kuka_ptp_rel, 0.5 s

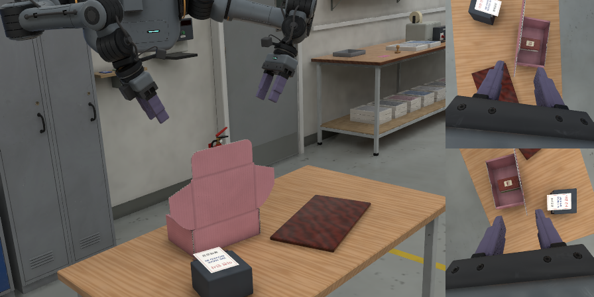R joints 87 18 -86 68 -77 18 -145, 560 -18 1210, -13 42 -90, 96 28 0, 50. L joints 41 67 -31 106 -84 8 -134, 461 320 1205, 14 -49 -86, -96 -28 0, 50. Torso joints 636. Base. Camera 1890 -200 1502, -93 24 -28, 27 96 -6

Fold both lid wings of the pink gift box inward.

R: PTP_REL {A1 0.21, A2 -0.85, A3 -1.63, A4 -2.21, A5 1.55, A6 1.76, A7 -1.32}
L: PTP_REL {A1 -2.40, A2 2.61, A3 0.27, A4 1.50, A5 4.55, A6 1.37, A7 0.20}
L: GRIP(50.0)
SET_base({forward 7.4, left -5.7, turn_left 1.32})
